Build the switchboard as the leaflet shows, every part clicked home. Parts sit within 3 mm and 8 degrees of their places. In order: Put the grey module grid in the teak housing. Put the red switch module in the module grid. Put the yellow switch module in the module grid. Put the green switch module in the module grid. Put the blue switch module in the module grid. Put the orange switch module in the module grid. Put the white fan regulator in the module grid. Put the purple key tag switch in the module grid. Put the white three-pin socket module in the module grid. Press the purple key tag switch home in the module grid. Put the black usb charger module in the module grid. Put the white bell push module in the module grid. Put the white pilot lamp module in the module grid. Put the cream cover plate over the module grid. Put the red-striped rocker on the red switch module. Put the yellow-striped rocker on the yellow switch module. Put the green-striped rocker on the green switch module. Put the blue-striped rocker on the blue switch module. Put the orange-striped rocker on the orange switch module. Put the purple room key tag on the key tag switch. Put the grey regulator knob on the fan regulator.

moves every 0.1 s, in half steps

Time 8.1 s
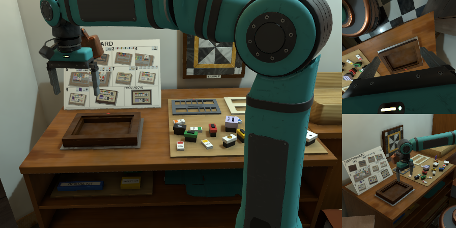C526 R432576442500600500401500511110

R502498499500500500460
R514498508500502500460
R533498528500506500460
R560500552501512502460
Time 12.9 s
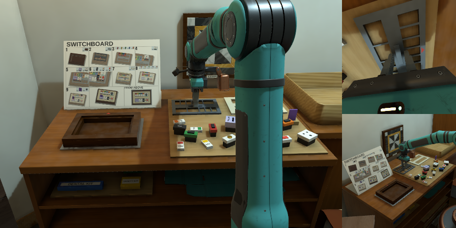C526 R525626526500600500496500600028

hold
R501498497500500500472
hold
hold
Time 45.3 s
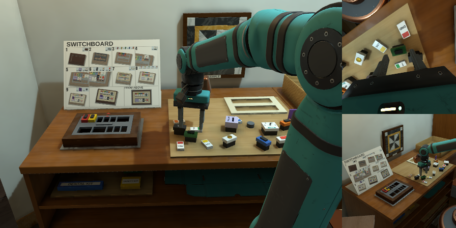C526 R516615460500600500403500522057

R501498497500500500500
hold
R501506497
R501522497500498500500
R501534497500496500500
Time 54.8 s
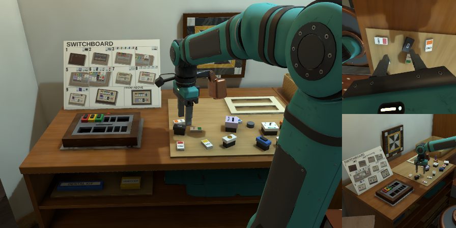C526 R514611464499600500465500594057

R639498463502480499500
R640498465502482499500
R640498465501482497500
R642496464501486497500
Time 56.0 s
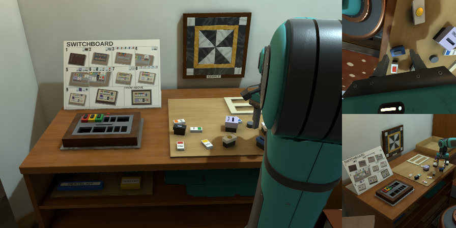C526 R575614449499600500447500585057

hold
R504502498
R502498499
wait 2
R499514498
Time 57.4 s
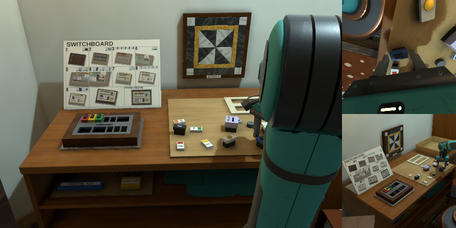C526 R576622449500600500446500584056

R499498498502500499460
R499498498500500500490
R499498498500500500490
R501498497500500500490
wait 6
R497500499
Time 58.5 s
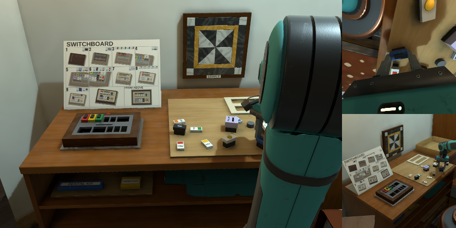C526 R576622449500600500446500584044

hold
hold
hold
R494472501
R481446503501502502500
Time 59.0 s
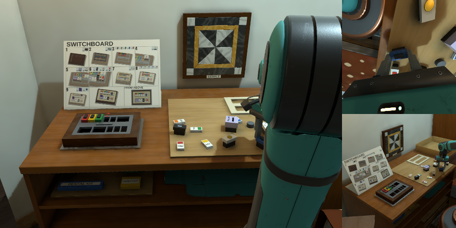C526 R575621449500600500446500584044

R451424511501504502500
R417424520500506500500
R386436530500508500500
R371452534498510501500
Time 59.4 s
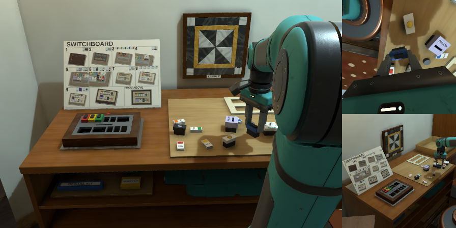C526 R564609452501600500449500586044

R362468534499512503500
R360480535499514503500
R358486536501514502500
R358492536501516502500
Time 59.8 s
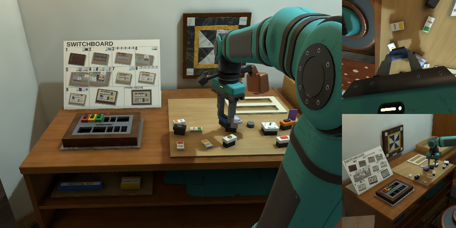C526 R541605458501600500456501590044

R358494536502518504500
R358498536500520504500
R358498536499522503500
R358500536499522503500
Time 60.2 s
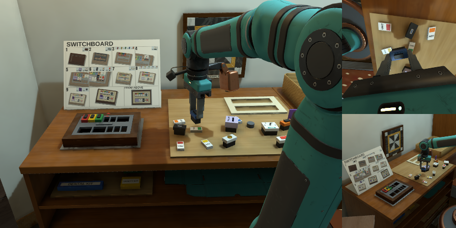C526 R518605464501600500466500594044

R358498536501522502500
R358498536501522502500
R358498536499522503500
R358500536499520503500
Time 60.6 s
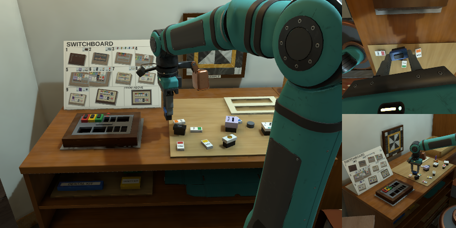C526 R494604470501600500478500598044

R358500536499520503500
R360500535501518502500
R360500535501516502500
R361500537501512502500
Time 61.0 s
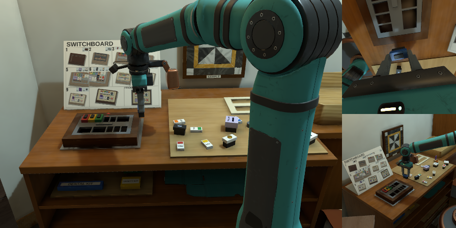C526 R470605477501600500489500599044

R361500537499510503500
R363502536499510503500
R376510531499508503500
R394520528501508502500
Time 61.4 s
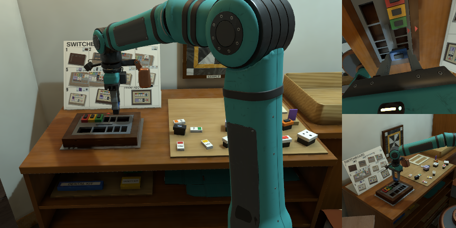C526 R447605483500600500495500600044

R432528517
R464530508
R489520501
hold
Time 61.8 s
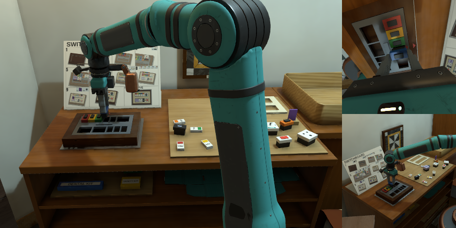C526 R438610485500600500497500600044

hold
hold
R504502498
R506508499
R506512499
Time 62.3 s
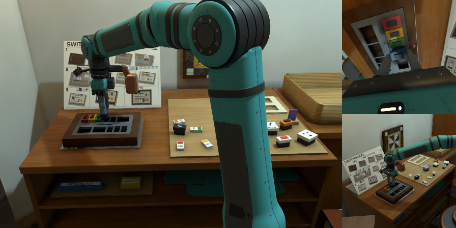C526 R438611485500600500497500600044

R504514498
R501514497
R501514497
R502510499
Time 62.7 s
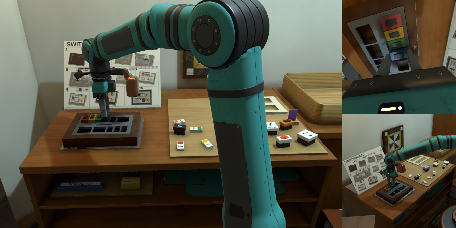C526 R439614485500600500497500600044

hold
hold
hold
R501506497
R501514497
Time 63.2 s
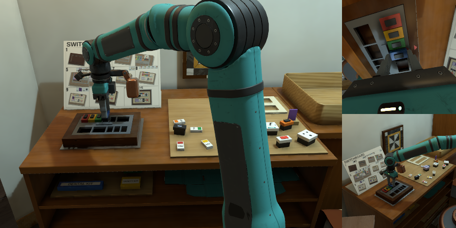C526 R439615485500600500497500600044

R501524497
R501528497
R502528499
R502530499
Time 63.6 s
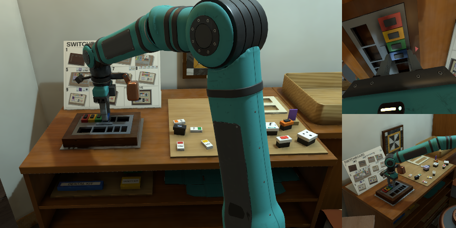C526 R439618485500600501497499600044

R502528499
R501520497
R501514497
R501506497
R501504497
hold
hold
R501498497
R501494497
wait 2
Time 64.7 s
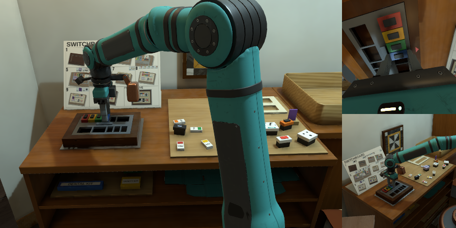C526 R439619485500600500497500600044

R501494497500500500510
hold
R502494499
hold
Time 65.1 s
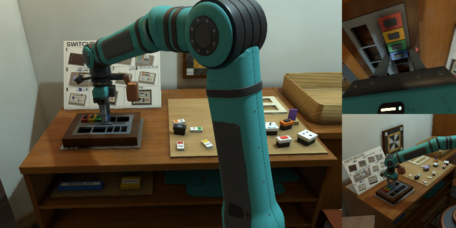C526 R439618485500600500497500600054

hold
hold
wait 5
R512472498
R528450496500502500500
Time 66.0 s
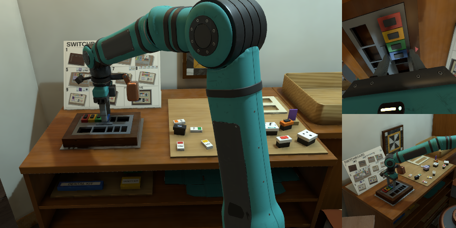C526 R439618485500600500497500600054

R563436495500508500500
R596442493500512500503
R624458494500516500500
R637472492500518500500
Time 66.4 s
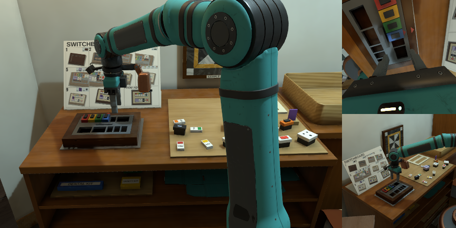C526 R452608485500600500502500600057

R639484493500520500500
R641492492500522500500
R642494493499526498500
R642496493499528498500
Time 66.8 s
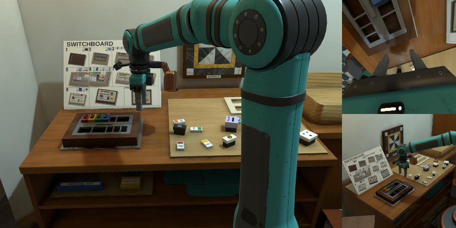C526 R476606484499600500515500599057

R642498493499532498500
R642498493501534497500
R642498493501538497500
R644498492501540497500
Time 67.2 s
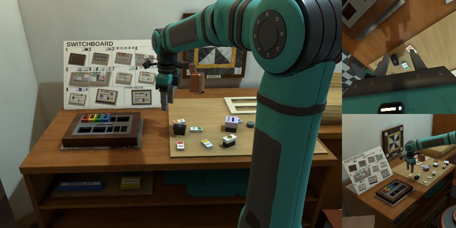C526 R499606483500600500534500594057

R644498492500540500500
R644498492500542500500
R642498493501542497500
R642500493501544497500
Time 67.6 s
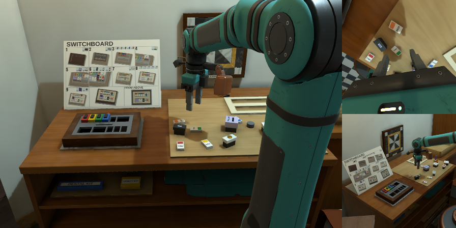C526 R523606482499600500555501584057

R642498493501542497500
R642498493499540498500
R642498493499538498500
R642500493499536498500
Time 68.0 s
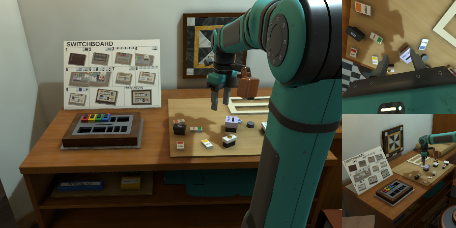C526 R546606482499600500573501568057

R642500493501534497500
R642498493501530497500
R643498495501528497500
R643498495499524498500
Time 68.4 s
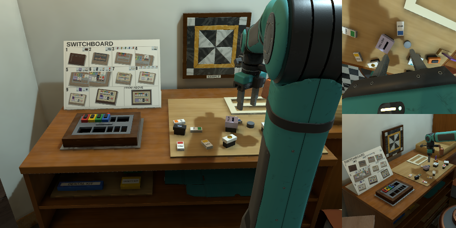C526 R570606481499600500584501554057

R643500495499522498500
R640500494499520498500
R631504495501516497500
R617508493501514497500
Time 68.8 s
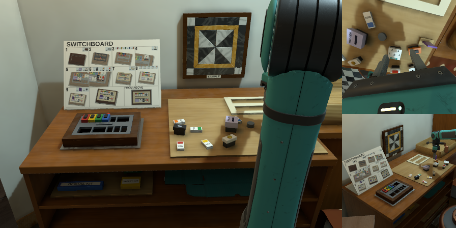C526 R593607480499600500590501543057

R588516495
R560518497499506498500
R531514499
R513508500
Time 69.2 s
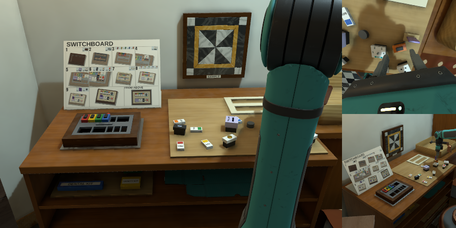C526 R605609480499600500592501540057

hold
hold
R499498498
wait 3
R497498499
R495498498
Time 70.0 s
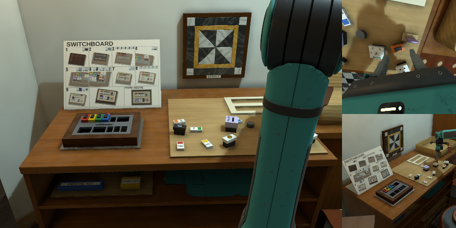C526 R606610480499600500592501539057

hold
hold
R499498498
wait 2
R497516499
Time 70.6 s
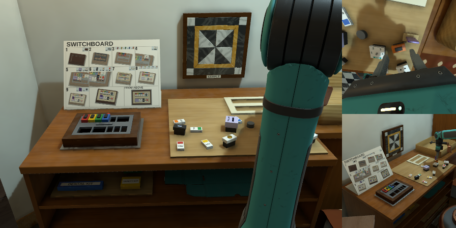C526 R606610480499600500592501539057

R497534499
R497552499
R497552499
R497544499
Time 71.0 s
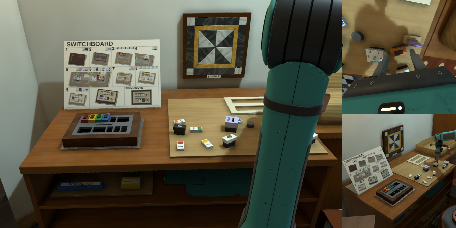C526 R605617480499600500592501539057

R497534499
R499520498
hold
hold
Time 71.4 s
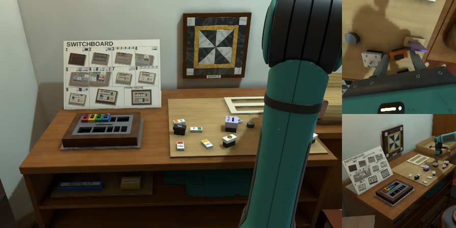C526 R605622480499600500592501539057

R499498498499500498460
R499498498499500498460
R499498498500500500460
R499498498502500499490
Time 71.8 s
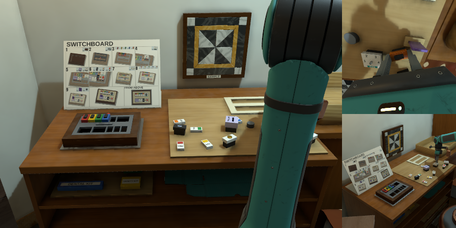C526 R605622480500600500592500540044

R499498498502500499490
R499498498500500500490
hold
hold
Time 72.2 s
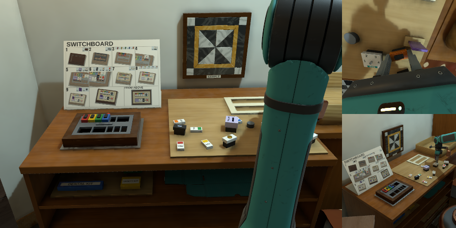C526 R605622480500600500592500539044

hold
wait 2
R499470498
R497440499
R493402499
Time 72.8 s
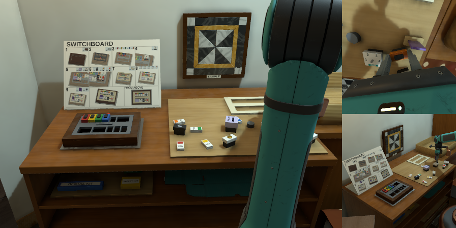C526 R605619480500600500592500539044

R482388501502498499500
R445406500500494500500
R405438501500488500500
R372470503500484500500
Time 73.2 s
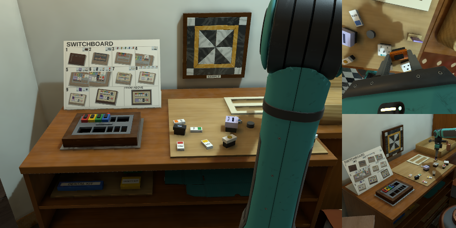C526 R598603480500600500591500542044

R360486503500482500500
R359496504501480502500
R359498504501476502500
R359498504501474502500
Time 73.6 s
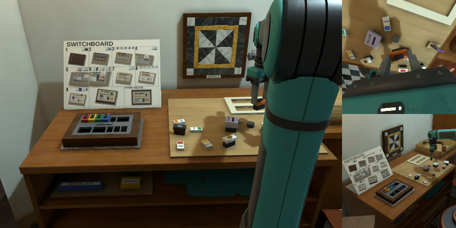C526 R575601481501600500586499552044

R356500503501470502500
R356500503499468503500
R357500505499464503500
R359498504499462503500
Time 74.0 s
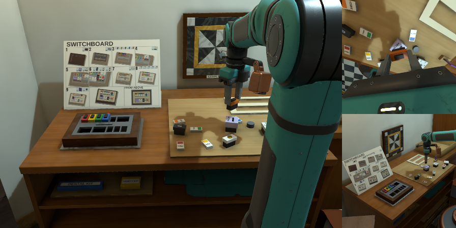C526 R551602482501600500575499566044

R359498504501458502500
R359498504501456502500
R359500504501456502500
R357500505499456503500
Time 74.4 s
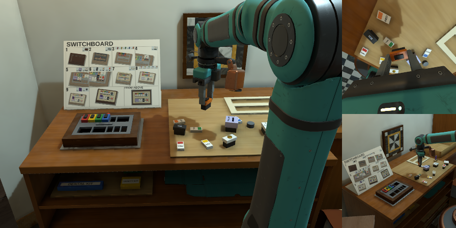C526 R528601483501600500557499582044

R357500505499456503500
R357498505499456503500
R359500504501458502500
R359500504501460502500
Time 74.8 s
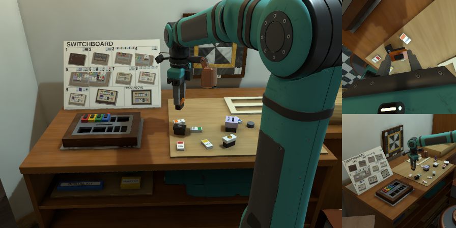C526 R504601483501600500535500594044

R359498504501464502500
R359500504499466503500
R359498504499470503500
R359502504499472503500
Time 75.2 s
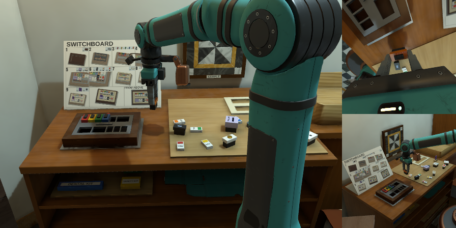C526 R480601484501600500515500599044

R359502504501476502500
R360508503501478502500
R366514505501482502500
R384528504499484503500
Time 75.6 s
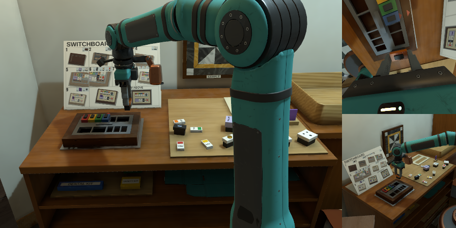C526 R457603485501600500502500600044

R408536502499488503500
R442540502
R472534499
R493522499
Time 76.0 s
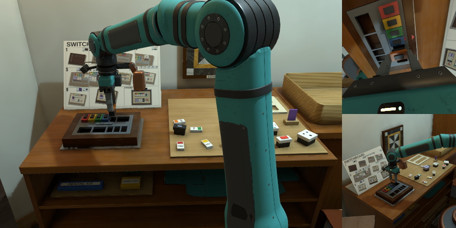C526 R444609485500600500497500600044

hold
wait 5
R504496498
hold
hold
